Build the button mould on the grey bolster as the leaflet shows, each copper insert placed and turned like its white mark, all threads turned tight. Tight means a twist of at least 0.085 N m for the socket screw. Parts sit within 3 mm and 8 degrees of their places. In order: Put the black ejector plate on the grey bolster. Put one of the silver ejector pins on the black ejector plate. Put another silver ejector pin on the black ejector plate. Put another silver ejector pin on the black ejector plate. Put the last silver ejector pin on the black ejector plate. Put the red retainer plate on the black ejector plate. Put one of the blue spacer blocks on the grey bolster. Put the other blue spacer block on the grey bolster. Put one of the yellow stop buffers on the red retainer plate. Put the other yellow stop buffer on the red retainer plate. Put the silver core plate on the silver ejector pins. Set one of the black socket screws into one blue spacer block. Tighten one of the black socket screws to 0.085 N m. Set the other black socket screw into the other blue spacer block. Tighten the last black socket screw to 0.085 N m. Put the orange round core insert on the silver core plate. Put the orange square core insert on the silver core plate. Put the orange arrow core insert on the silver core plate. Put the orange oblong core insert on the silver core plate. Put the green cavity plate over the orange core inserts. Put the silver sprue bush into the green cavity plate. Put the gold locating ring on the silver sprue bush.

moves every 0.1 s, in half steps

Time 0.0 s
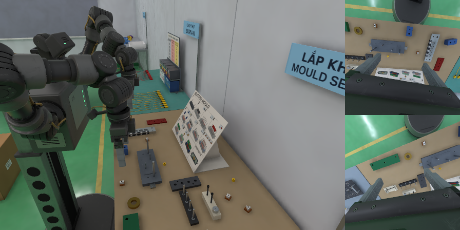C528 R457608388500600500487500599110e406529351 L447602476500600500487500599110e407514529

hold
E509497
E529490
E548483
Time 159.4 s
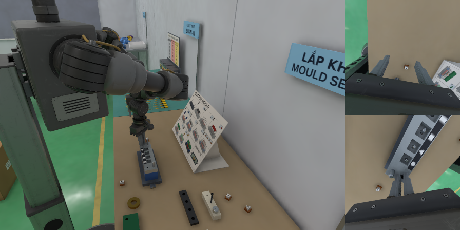C528 R456660474501600501439501421008e500568439 L441647532500600500597500526068e403540562

R500500500502620501500e500500500
R500500500502618501500e500498500
R500500500502620501500e501502498
R500500500502616501500
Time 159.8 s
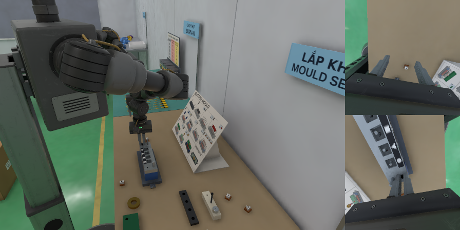C528 R456660474501600501400501495008e500568439 L441647532500600500597500526068e403540562

R500500500502600501500
R500500500502576501500
R498500499500544500500
R498500499500516500500
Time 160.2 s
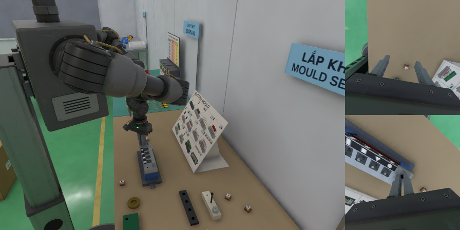C528 R456660474501600501413501549008e499573437 L441647532500600500597500526068e403540562

hold
hold
hold
R500500500499500502510
R500500500499500502509
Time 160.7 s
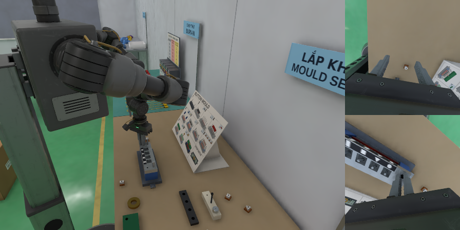C528 R456660474501600501414501550009e499573437 L441647532500600500597500526068e403540562

hold
hold
R501500498500484500500e502490504
R501500498501458498500
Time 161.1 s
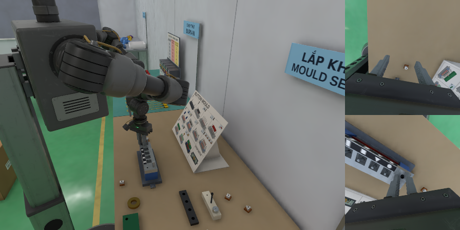C528 R456661474501600501412500547017e499572437 L441647532500600500597500526068e403540562

R500500500501426498500
R498500499500402500500
R500498500498388499500e501464518
R500498500498382499500
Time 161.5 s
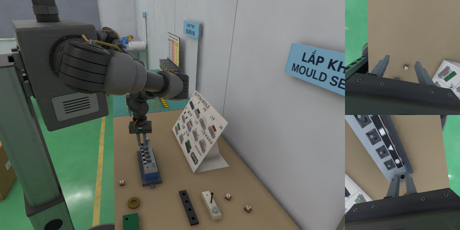C528 R456661474501600501401501484017e500567440 L441647532500600500597500526068e403540562

R500498500498382499500
R501500498498382499500
R501500498498380499500e497480510
R500500500498382499500e498488506
